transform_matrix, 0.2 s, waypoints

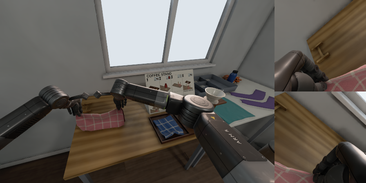R 614 30 916, 0 -1 -100, 99 11 0, 0, tips 14 38 125, 21 49 125, 4 48 125, -12 47 122, -28 49 109. L 589 251 916, -1 0 -100, -99 -11 1, 0, tips 14 -40 125, 24 -49 125, 4 -50 127, -13 -47 121, -28 -49 109. Base. Camera 128 -11 1352, 82 -13 -55, -14 -99 1
right matrix: -0.106 0.994 -0.004 0.614 0.994 0.106 -0.006 0.030 -0.005 -0.005 -1.000 0.916; gripper: 0.000; thumb: 0.014 0.038 0.125; index: 0.021 0.049 0.125; middle: 0.004 0.048 0.125; ring: -0.012 0.047 0.122; little: -0.028 0.049 0.109
left matrix: 0.109 -0.994 -0.009 0.589 -0.994 -0.109 -0.001 0.251 0.000 0.009 -1.000 0.916; gripper: 0.000; thumb: 0.014 -0.040 0.125; index: 0.024 -0.049 0.125; middle: 0.004 -0.050 0.127; ring: -0.013 -0.047 0.121; little: -0.028 -0.049 0.109
base: 0.000 0.000 0.000

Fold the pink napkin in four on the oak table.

right matrix: -0.120 0.993 0.002 0.648 0.993 0.120 -0.006 0.040 -0.006 0.001 -1.000 0.937; thumb: 0.019 0.068 0.111; index: 0.019 0.032 0.117; middle: 0.005 0.041 0.121
left matrix: 0.125 -0.992 -0.007 0.619 -0.992 -0.125 0.004 0.263 -0.005 0.007 -1.000 0.938; thumb: 0.018 -0.071 0.110; index: 0.019 -0.033 0.117; middle: 0.005 -0.040 0.121; ring: -0.013 -0.048 0.121
